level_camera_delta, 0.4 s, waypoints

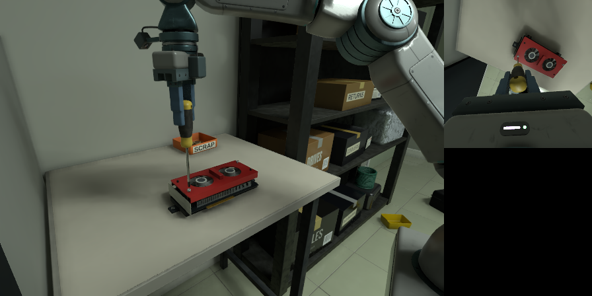R -76 106 459, 1 100 -1, 36 0 93, 31. Base. Camera 332, 0 35 94, 100 0 0

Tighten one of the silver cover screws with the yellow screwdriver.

R500499500499467500469
